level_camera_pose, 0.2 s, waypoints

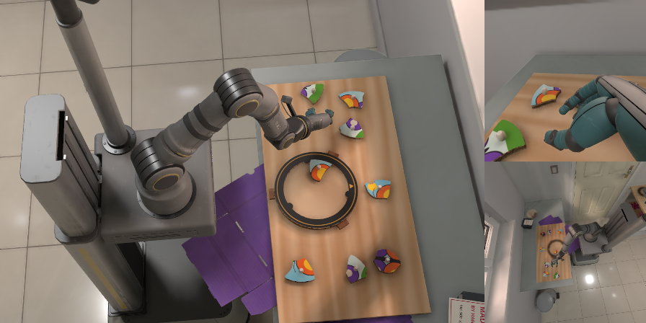R 166 1669 979, 6 67 74, 99 2 -10, 16, tips 13 19 105, 13 60 106, 6 37 62. Base. Camera 2503, -3 90 44, 100 3 0
R541917495506567574599502490016t500500500i500500500m500500500 B500500500

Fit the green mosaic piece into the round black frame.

R542917500490566574599502512016
